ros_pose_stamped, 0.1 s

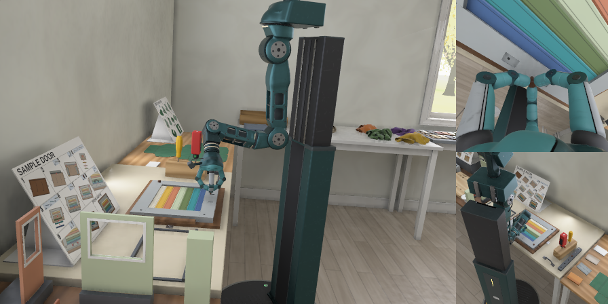R 314 36 862, -2 0 -100, -23 -97 1, 9, tips 0 -13 136, 11 6 136, -11 6 136. Base. Camera 731 1417 1379, -32 -92 -24, -95 31 7
pose: {position: {x: 0.3142, y: 0.0356, z: 0.8617}, orientation: {x: 0.993, y: -0.117, z: -0.011, w: 0.002}}
gripper: {position: 0.0088}
thumb: {thumb_x: 0.0000, thumb_y: -0.0125, thumb_z: 0.1356}
index: {index_x: 0.0112, index_y: 0.0064, index_z: 0.1355}
middle: {middle_x: -0.0110, middle_y: 0.0063, middle_z: 0.1356}
base: {forward: 0.0000, left: 0.0000, turn_left: 0.000}

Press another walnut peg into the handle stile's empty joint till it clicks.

pose: {position: {x: 0.3403, y: 0.0972, z: 0.8593}, orientation: {x: 0.999, y: -0.035, z: -0.006, w: -0.004}}
gripper: {position: 0.0000}
thumb: {thumb_x: 0.0000, thumb_y: -0.0092, thumb_z: 0.1332}
index: {index_x: 0.0060, index_y: 0.0034, index_z: 0.1323}
middle: {middle_x: -0.0060, middle_y: 0.0023, middle_z: 0.1317}
base: {forward: 0.0001, left: 0.0000, turn_left: 0.000}
